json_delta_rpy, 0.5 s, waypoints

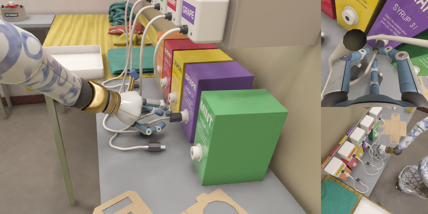R 653 251 71, 83 31 -46, 36 -93 3, 25, tips 0 -21 146, 17 10 146, -18 10 146. Camera 603 -339 474, 6 85 -53, 100 -5 4

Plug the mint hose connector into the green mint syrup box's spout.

{"arm": {"position": {"x": -21.0, "y": -30.3, "z": 42.6}, "rotation": {"roll": -8.0, "pitch": 1.2, "yaw": -0.7}, "thumb": {"thumb_x": 0.0, "thumb_y": -0.3, "thumb_z": 0.0}, "index": {"index_x": 0.0, "index_y": 0.3, "index_z": 0.1}, "middle": {"middle_x": 0.3, "middle_y": 0.2, "middle_z": 0.2}}}
